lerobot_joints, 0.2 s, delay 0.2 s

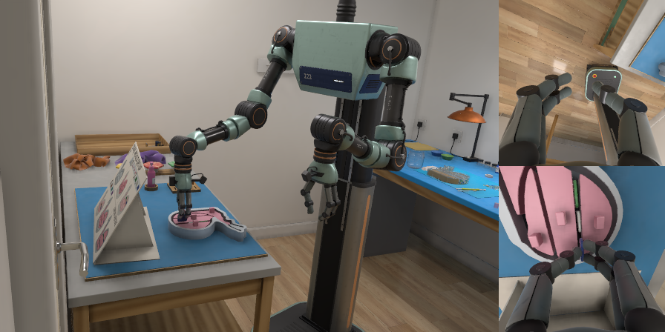R joints 27 -2 52 4 -77 -71, 559 -200 80, 3 10 -99, 33 94 10, 0, tips 0 -8 145, 12 9 146, -12 8 146. L joints 8 10 107 11 -115 93, 444 281 235, 0 0 -100, 0 -100 0, 30, tips 0 24 146, 12 -23 147, -12 -23 147. Torso joints 923. Base. Camera 1369 973 691, -66 -70 -29, -74 67 8
{"right_j1.pos": 27.4, "right_j2.pos": -1.5, "right_j3.pos": 52.1, "right_j4.pos": 4.3, "right_j5.pos": -77.4, "right_j6.pos": -70.7, "right_grip.pos": 0, "right_thumb_x.pos": 0.0, "right_thumb_y.pos": -8.0, "right_thumb_z.pos": 145.1, "right_index_x.pos": 11.5, "right_index_y.pos": 9.1, "right_index_z.pos": 146.2, "right_middle_x.pos": -11.5, "right_middle_y.pos": 8.3, "right_middle_z.pos": 146.4, "left_j1.pos": 7.9, "left_j2.pos": 9.8, "left_j3.pos": 107.5, "left_j4.pos": 10.8, "left_j5.pos": -115.0, "left_j6.pos": 93.2, "left_grip.pos": 24, "left_thumb_x.pos": 0.0, "left_thumb_y.pos": 24.3, "left_thumb_z.pos": 145.7, "left_index_x.pos": 11.5, "left_index_y.pos": -23.0, "left_index_z.pos": 146.8, "left_middle_x.pos": -11.5, "left_middle_y.pos": -23.0, "left_middle_z.pos": 146.8, "t1.pos": 923.0, "forward.pos": 0.0, "left.pos": 0.0, "turn_left.pos": 0.0}

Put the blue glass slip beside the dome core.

{"right_j1.pos": 28.1, "right_j2.pos": -1.4, "right_j3.pos": 50.2, "right_j4.pos": 4.5, "right_j5.pos": -76.3, "right_j6.pos": -71.4, "right_grip.pos": 0, "right_thumb_x.pos": 0.0, "right_thumb_y.pos": 2.4, "right_thumb_z.pos": 140.2, "right_index_x.pos": 11.5, "right_index_y.pos": 1.3, "right_index_z.pos": 143.2, "right_middle_x.pos": -11.5, "right_middle_y.pos": 0.8, "right_middle_z.pos": 143.3, "left_j1.pos": 7.9, "left_j2.pos": 9.8, "left_j3.pos": 107.4, "left_j4.pos": 10.8, "left_j5.pos": -115.0, "left_j6.pos": 93.2, "left_grip.pos": 23, "left_thumb_x.pos": 0.0, "left_thumb_y.pos": 24.9, "left_thumb_z.pos": 146.2, "left_index_x.pos": 11.5, "left_index_y.pos": -22.6, "left_index_z.pos": 147.0, "left_middle_x.pos": -11.5, "left_middle_y.pos": -22.6, "left_middle_z.pos": 147.0, "t1.pos": 923.0, "forward.pos": 0.0, "left.pos": 0.0, "turn_left.pos": 0.0}
